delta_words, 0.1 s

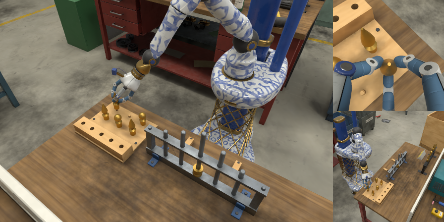R -231 701 810, -66 73 -18, 12 34 93, 21, tips 0 -17 146, 15 9 147, -18 10 146. Base. Camera 777, 0 69 72, 100 0 0

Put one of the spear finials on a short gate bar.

R right 20 up 24 near 19 ccw 2 close 15t500512494i483489490m517491491 B500500500
